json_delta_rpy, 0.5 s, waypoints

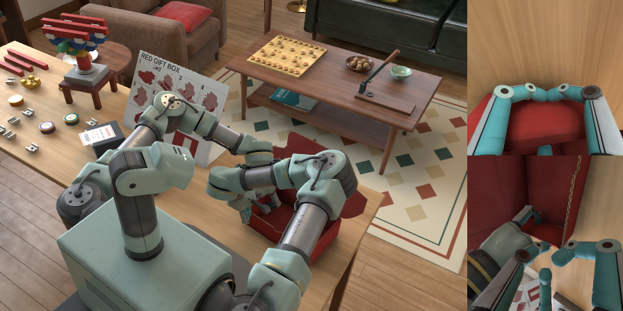R 475 85 839, 59 4 -81, -70 52 -48, 9, tips 0 0 147, 16 10 108, -16 10 109. L 552 91 756, 14 -2 -99, 88 47 12, 6, tips 0 10 129, 6 -1 128, -14 -9 132. Base. Camera -249 -412 1806, 59 46 -67, 61 -79 0

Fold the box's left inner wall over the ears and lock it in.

{"right": {"position": {"x": 1.5, "y": 4.0, "z": -5.0}, "rotation": {"roll": 0.0, "pitch": 0.1, "yaw": -2.7}, "thumb": {"thumb_x": 0.0, "thumb_y": -0.7, "thumb_z": 0.0}, "index": {"index_x": 0.0, "index_y": 0.1, "index_z": 0.2}, "middle": {"middle_x": -0.1, "middle_y": 0.1, "middle_z": -0.1}}, "left": {"position": {"x": -0.1, "y": 0.1, "z": -2.9}, "rotation": {"roll": -0.3, "pitch": 0.2, "yaw": 0.7}, "grip": 0.00, "thumb": {"thumb_x": 0.0, "thumb_y": -10.0, "thumb_z": -7.0}, "index": {"index_x": -15.0, "index_y": 5.0, "index_z": -13.0}, "middle": {"middle_x": 20.0, "middle_y": 12.0, "middle_z": -18.0}}, "base": {"forward": -0.2, "left": 0.4, "turn_left": 0.0}}
